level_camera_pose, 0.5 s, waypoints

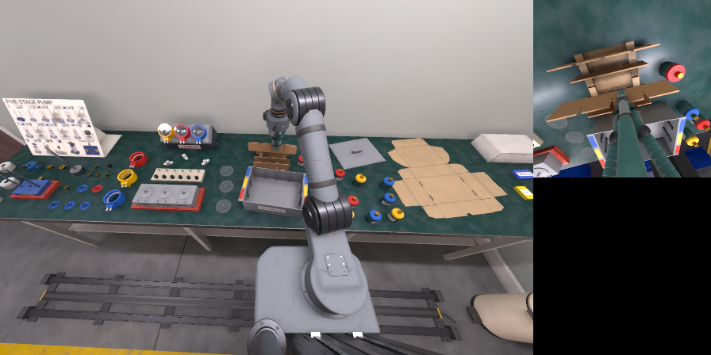R 49 647 651, 0 100 0, 92 0 40, 7. Base. Head 0 54. Camera 764, 0 81 58, 100 0 0
R512662413500600500592500540007 B500500500 E500500

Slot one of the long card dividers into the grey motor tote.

R514652388500600499593500538000 E499500
